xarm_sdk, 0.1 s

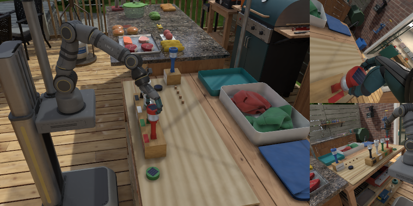R 446 -289 253, 2 -1 -100, 49 -87 2, 51, tips 13 5 104, 20 69 105, 5 68 104. Base. Camera 281 -1167 872, 16 82 -55, 98 -19 0
arm.set_servo_cartesian([445.8, -289.1, 253.5, 178.8, -0.5, 29.6])
arm.set_gripper_position(536)
arm.move_thumb(12.6, 5.1, 104.4)
arm.move_index(19.8, 68.8, 104.9)
arm.move_middle(5.2, 68.2, 104.2)
base.move(0.0, 0.0, 0.0)

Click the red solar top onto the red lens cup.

arm.set_servo_cartesian([445.5, -288.7, 251.7, 179.3, 0.0, 29.6])
arm.set_gripper_position(381)
arm.move_thumb(15.8, 44.4, 94.6)
arm.move_index(18.0, 48.9, 101.3)
arm.move_middle(5.0, 49.4, 99.1)
base.move(0.1, 0.0, 0.0)
